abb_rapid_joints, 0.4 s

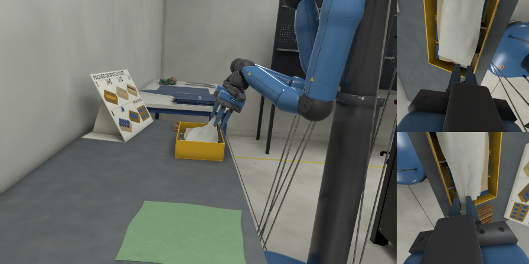R joints 11 -25 131 4 -85 -101, 349 -252 924, 36 1 -93, 93 1 36, 18. L joints -56 -1 111 -17 -98 -38, 348 -66 925, 35 1 -94, -94 0 -35, 14. Torso joints 762. Base. Camera 448 1121 1193, -2 -97 -25, -100 0 7
T_ROB_R: MoveAbsJ [11.3,-25.4,131.1,4.4,-85.3,-101.4], vmax, fine, tool0;
T_ROB_R: g_MoveTo 18.0;
T_ROB_L: MoveAbsJ [-56.1,-1.1,110.8,-17.3,-97.8,-37.7], vmax, fine, tool0;
T_ROB_L: g_MoveTo 14.5;
Set_torso [762.2];
Set_base [0.0,0.0,0.0];

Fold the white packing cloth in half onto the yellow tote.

T_ROB_R: MoveAbsJ [11.1,-25.7,130.0,4.0,-84.2,-101.4], vmax, fine, tool0;
T_ROB_R: g_MoveTo 36.0;
Set_base [0.0,-0.1,0.0];
